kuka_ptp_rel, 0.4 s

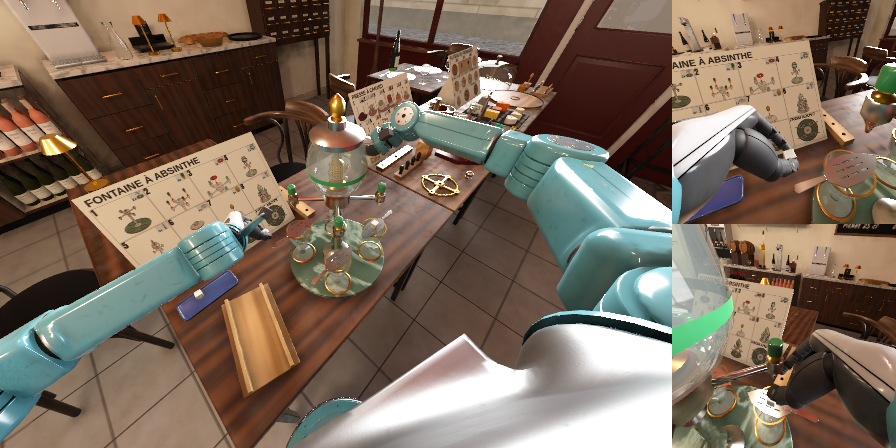R joints 82 55 -77 72 122 -52 -8, 593 -266 199, -19 55 -81, 94 35 2, 12, tips 15 28 124, 15 66 126, 6 44 74. L joints 69 18 -79 102 19 -75 116, 550 -38 146, 20 -54 -82, -93 -36 0, 4, tips 15 -33 124, 16 -59 126, 6 -45 65. Torso joints 280. Base. Camera 149 -36 573, 60 -30 -74, -45 -89 0

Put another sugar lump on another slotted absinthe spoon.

R: PTP_REL {A1 0.08, A2 0.03, A3 -0.04, A4 0.16, A5 -0.10, A6 0.05, A7 0.17}
R: GRIP(12.2)
L: PTP_REL {A1 0.93, A2 -11.72, A3 -0.68, A4 -7.50, A5 -1.83, A6 -3.39, A7 2.05}
L: GRIP(0.0)
